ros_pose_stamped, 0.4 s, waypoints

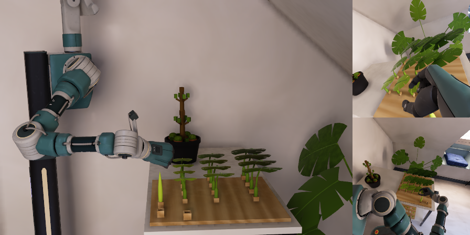R 269 -423 184, 28 80 -53, 94 -33 -1, 17, tips 15 24 124, 16 69 126, 7 44 74, -10 40 66, -21 39 59. Base. Camera -196 -1810 594, 35 92 -19, 93 -36 -2
pose: {position: {x: 0.2688, y: -0.4229, z: 0.1843}, orientation: {x: -0.714, y: -0.503, z: -0.396, w: 0.284}}
gripper: {position: 0.0172}
thumb: {thumb_x: 0.0151, thumb_y: 0.0243, thumb_z: 0.1243}
index: {index_x: 0.0155, index_y: 0.0692, index_z: 0.1257}
middle: {middle_x: 0.0067, middle_y: 0.0439, middle_z: 0.0744}
ring: {ring_x: -0.0103, ring_y: 0.0404, ring_z: 0.0658}
little: {little_x: -0.0210, little_y: 0.0392, little_z: 0.0592}
base: {forward: 0.0000, left: 0.0000, turn_left: 0.000}

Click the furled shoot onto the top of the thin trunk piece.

pose: {position: {x: 0.2247, y: -0.4853, z: 0.0850}, orientation: {x: -0.827, y: -0.432, z: -0.319, w: 0.170}}
gripper: {position: 0.0170}
thumb: {thumb_x: 0.0149, thumb_y: 0.0243, thumb_z: 0.1242}
index: {index_x: 0.0154, index_y: 0.0689, index_z: 0.1257}
middle: {middle_x: 0.0066, middle_y: 0.0439, middle_z: 0.0745}
ring: {ring_x: -0.0103, ring_y: 0.0404, ring_z: 0.0657}
little: {little_x: -0.0207, little_y: 0.0392, little_z: 0.0593}
base: {forward: 0.0001, left: -0.0002, turn_left: 0.000}
